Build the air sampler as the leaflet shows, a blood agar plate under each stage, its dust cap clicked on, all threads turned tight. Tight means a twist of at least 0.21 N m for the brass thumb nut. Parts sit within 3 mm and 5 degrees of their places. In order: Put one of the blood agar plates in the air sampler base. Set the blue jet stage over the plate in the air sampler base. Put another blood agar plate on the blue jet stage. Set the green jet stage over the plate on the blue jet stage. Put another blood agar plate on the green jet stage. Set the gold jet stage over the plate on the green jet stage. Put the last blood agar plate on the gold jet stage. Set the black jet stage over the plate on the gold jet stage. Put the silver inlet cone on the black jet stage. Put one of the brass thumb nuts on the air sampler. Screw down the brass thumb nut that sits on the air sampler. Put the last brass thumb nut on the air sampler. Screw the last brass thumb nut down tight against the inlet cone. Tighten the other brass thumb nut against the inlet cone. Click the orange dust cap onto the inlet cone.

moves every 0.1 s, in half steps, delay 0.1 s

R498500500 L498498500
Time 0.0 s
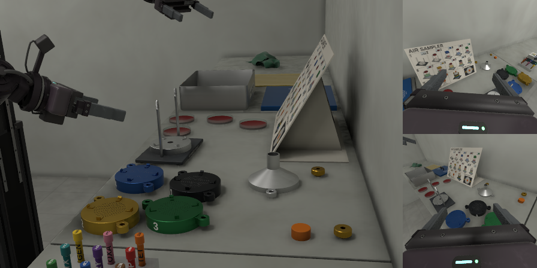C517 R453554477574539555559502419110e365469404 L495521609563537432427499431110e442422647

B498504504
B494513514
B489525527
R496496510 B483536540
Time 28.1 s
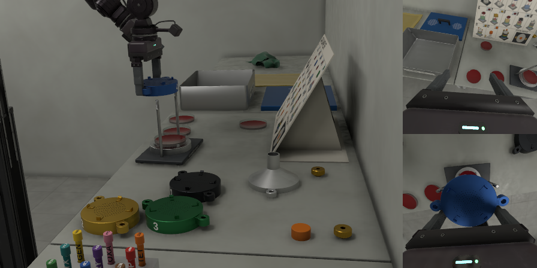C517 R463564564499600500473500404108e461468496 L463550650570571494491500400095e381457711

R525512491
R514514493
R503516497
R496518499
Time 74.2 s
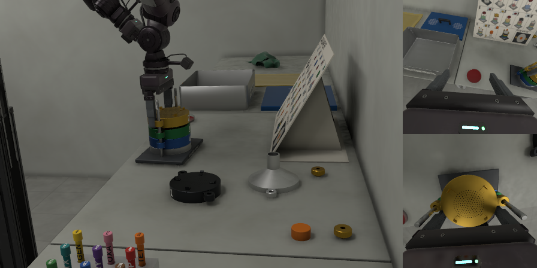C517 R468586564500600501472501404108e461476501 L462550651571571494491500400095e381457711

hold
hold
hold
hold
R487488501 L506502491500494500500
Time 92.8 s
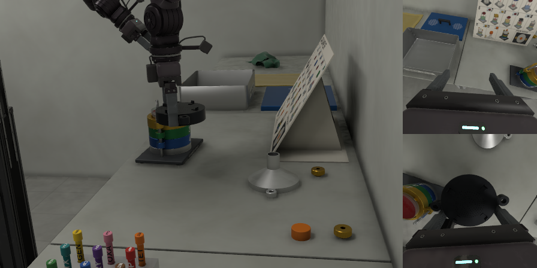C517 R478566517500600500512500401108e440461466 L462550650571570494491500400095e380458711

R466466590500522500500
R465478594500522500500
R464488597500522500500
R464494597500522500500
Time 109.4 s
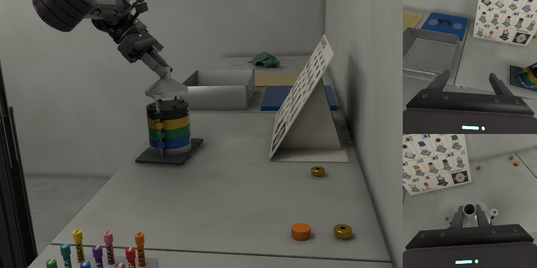C517 R475554561569569476467500406027e435502488 L462550650571570494491500400095e380458711

R498522499
R496524499
R497522497
R499518497500500500519
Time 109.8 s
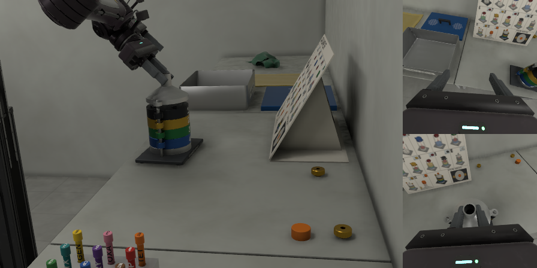C517 R475559561569569476466500406027e437501490 L462550650571570494491500400095e380458711

R498512499
hold
hold
hold
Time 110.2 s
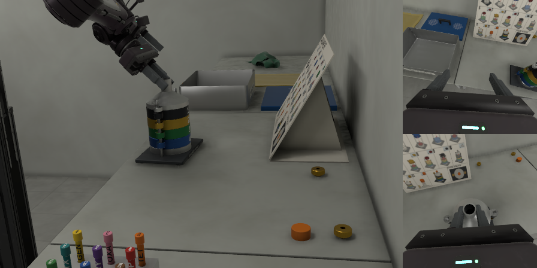C517 R475561561569569475466500406030e438501490 L462550650571570494491500400095e380458711

hold
hold
hold
R489488500
R481476503
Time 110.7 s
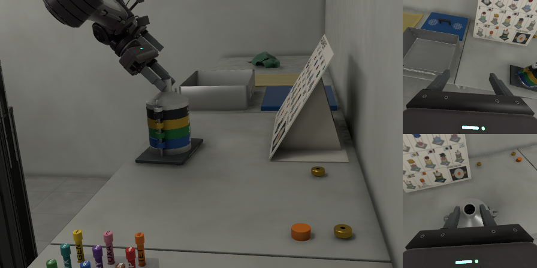C517 R475561561568569475466500406046e437501490 L462550650571570494491500400095e380458711

R469460507
R464442509
R468428509
R479422505e475514499
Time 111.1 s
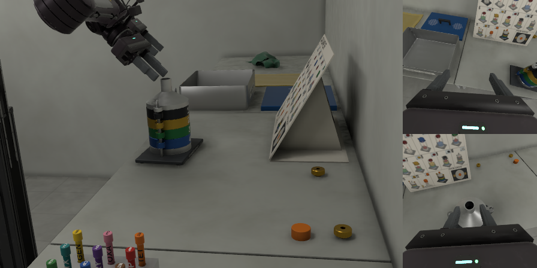C517 R469551564568569476467500406046e431506489 L462550650571570494491500400095e380458711

R489430500e483508500
R496444499
R499462497
R499474497
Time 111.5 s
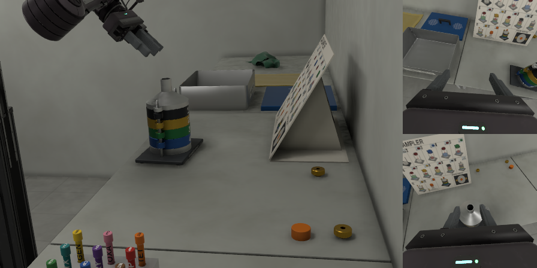C517 R467537564568569476467500406046e428507489 L462550650571570494491500400095e380458711

R499486497
hold
hold
hold
B500497506
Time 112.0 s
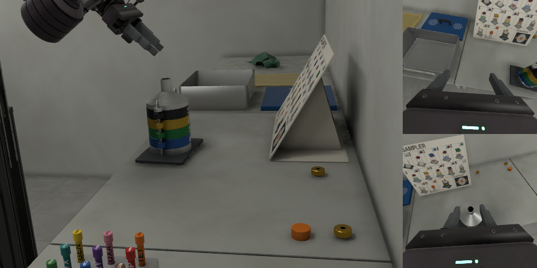C517 R467535564568569475466500406046e427508490 L462550650571570494491500400095e380458711

B499491518
B498484531
B497478542
B497473552
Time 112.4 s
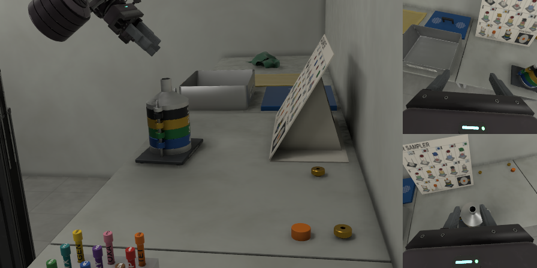C517 R468535566570569480473500404046e435507488 L457550652571570498498500400095e368458705

B497468561
B497465568
B498463572
B498462575
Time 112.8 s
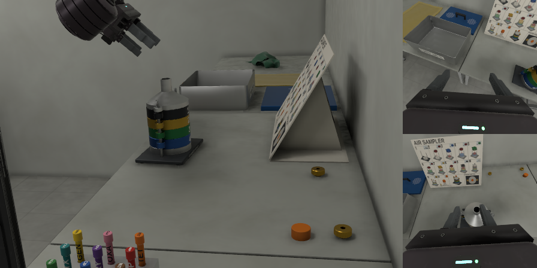C517 R468535570572569494492500400046e452507488 L442550652570570512517500401095e344458686

B497461576
B497462574
B497464570
B498467564
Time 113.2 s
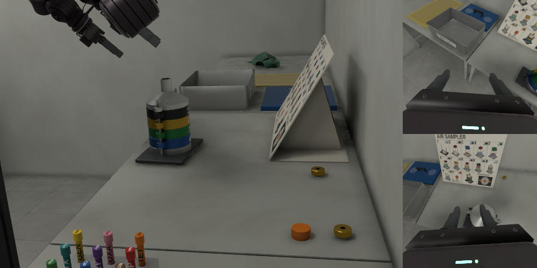C517 R469535575572569510515500401046e472508492 L424550649565570528539500408095e321458661

B498471556
B498476547
B498482536
B498488524
